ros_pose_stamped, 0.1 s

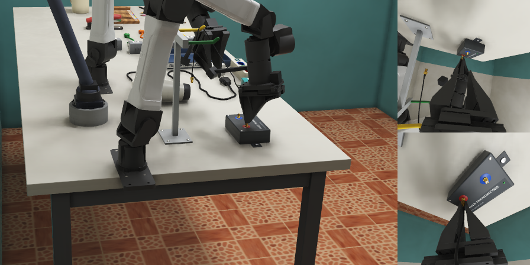R 367 -196 58, 14 -14 -98, 62 79 -2, 8. L 328 -27 121, 16 -79 -59, 98 21 0, 23. Camera -180 -1631 634, 26 89 -38, 96 -27 4
right_pose: {position: {x: 0.3674, y: -0.1958, z: 0.0583}, orientation: {x: 0.323, y: 0.941, z: -0.044, w: 0.090}}
right_gripper: {position: 0.0079}
left_pose: {position: {x: 0.3282, y: -0.0267, z: 0.1210}, orientation: {x: 0.560, y: 0.692, z: -0.288, w: 0.352}}
left_gripper: {position: 0.0229}

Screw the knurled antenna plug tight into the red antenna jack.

right_pose: {position: {x: 0.3687, y: -0.1960, z: 0.0574}, orientation: {x: 0.226, y: 0.969, z: -0.032, w: 0.095}}
right_gripper: {position: 0.0196}
left_pose: {position: {x: 0.3283, y: -0.0270, z: 0.1211}, orientation: {x: 0.559, y: 0.692, z: -0.289, w: 0.353}}
